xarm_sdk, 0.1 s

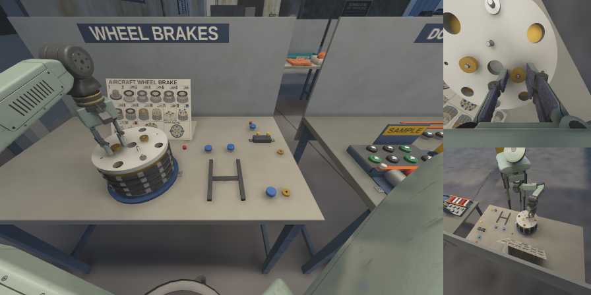R 757 13 181, 0 0 -100, -27 96 0, 35. Base. Head -34 40. Camera 226 -48 508, 63 -43 -64, -56 -83 0
arm.set_servo_cartesian([756.8, 12.8, 180.9, -179.9, 0.0, -164.4])
arm.set_gripper_position(245)
base.move(0.0, 0.0, 0.0)
head.move(-34.3, 40.0)

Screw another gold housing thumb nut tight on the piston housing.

arm.set_servo_cartesian([756.8, 13.2, 181.0, -179.9, 0.1, -134.4])
arm.set_gripper_position(302)
base.move(0.1, 0.2, 0.0)
